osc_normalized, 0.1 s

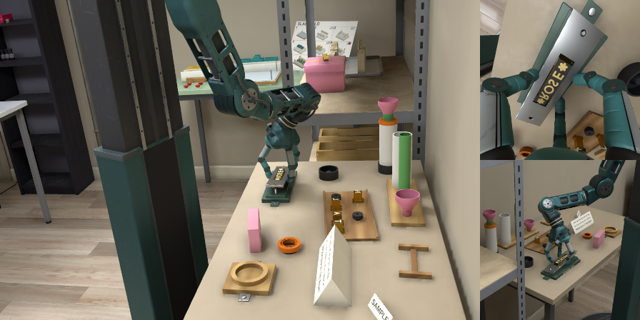R 70 344 46, -2 0 -100, 90 43 -2, 55, tips 0 -45 152, 27 16 151, -26 15 151. Base. Camera 850 -805 647, -59 72 -36, 79 60 -10

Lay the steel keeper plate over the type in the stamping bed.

[0.001, 0.000, -0.016, 0.000, 0.000, 0.000, 0.47, 0.000, 0.000, 0.000, 0.000, 0.000, 0.000, 0.000, 0.000, 0.000, 0.000, 0.000, 0.000]
